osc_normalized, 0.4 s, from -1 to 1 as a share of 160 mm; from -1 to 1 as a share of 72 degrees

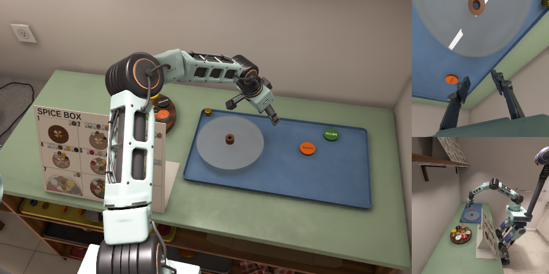R 671 -197 118, 30 -28 -91, 67 74 -1, 60. Base. Camera -153 -221 1043, 59 18 -79, 22 -97 -6

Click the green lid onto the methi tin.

[0.087, -0.583, -0.064, -0.009, -0.006, 0.154, 0.13, 0.000, 0.000, 0.000]
